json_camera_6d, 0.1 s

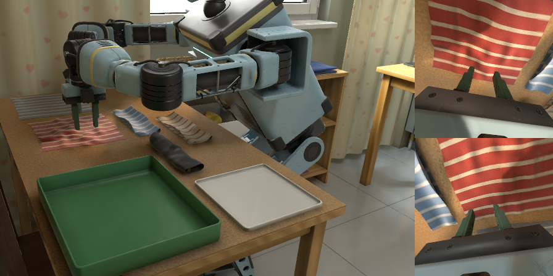R -388 -99 1336, -4 92 40, -85 18 -50, 42. L -351 -41 1198, -4 92 39, 86 -17 48, 43. Base. Camera 506, 5 -92 -40
{"right": {"position": [-0.388, -0.099, 1.336], "rotation": [0.531, 0.353, -0.771, -0.847, 0.181, -0.500], "gripper": 0.042}, "left": {"position": [-0.351, -0.041, 1.198], "rotation": [-0.506, -0.351, 0.788, 0.862, -0.165, 0.480], "gripper": 0.043}, "base": [0.000, 0.000, 0.000]}

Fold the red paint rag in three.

{"right": {"position": [-0.394, -0.092, 1.327], "rotation": [0.522, 0.358, -0.774, -0.852, 0.177, -0.493], "gripper": 0.044}, "left": {"position": [-0.336, -0.040, 1.212], "rotation": [-0.519, -0.349, 0.780, 0.854, -0.172, 0.491], "gripper": 0.044}, "base": [0.000, 0.000, 0.000]}
